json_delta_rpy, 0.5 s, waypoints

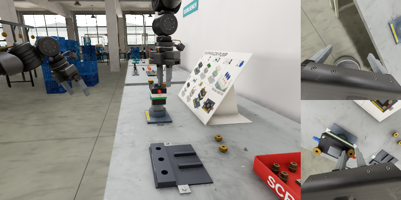R 580 -176 157, 0 0 -100, -10 -99 0, 27. L 427 157 111, 40 -11 -91, -3 -99 11, 110. Base. Camera -7 -512 298, 79 54 -29, 56 -83 -2

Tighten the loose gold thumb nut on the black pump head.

{"right": {"position": {"x": -0.4, "y": 0.3, "z": 0.1}, "rotation": {"roll": 0.0, "pitch": 0.0, "yaw": 57.1}}, "left": {"position": {"x": 0.1, "y": 0.4, "z": 0.1}}, "base": {"forward": 0.5, "left": -0.1, "turn_left": 0.0}}
